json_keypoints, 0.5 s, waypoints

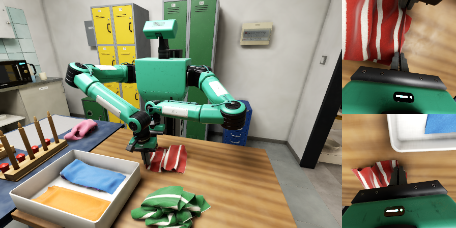R 532 66 37, -8 5 -100, 11 -99 -6, 3. L 410 48 37, 20 1 -98, 11 -99 1, 4. Base. Camera 1081 338 516, -89 -25 -38, -27 96 0
{"right": {"points": [541.9, 59.4, 156.2, 530.9, 76.9, 37.4, 533.3, 54.4, 36.0]}, "left": {"points": [386.3, 47.3, 155.0, 411.7, 36.5, 37.6, 409.1, 60.0, 37.3]}, "base": [0.0, 0.0, 0.000]}

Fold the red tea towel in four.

{"right": {"points": [543.3, 70.4, 195.3, 531.7, 85.4, 76.1, 533.5, 60.1, 75.4]}, "left": {"points": [385.4, 56.0, 192.8, 411.3, 46.1, 75.7, 409.9, 66.1, 75.4]}, "base": [0.1, 0.0, 0.000]}
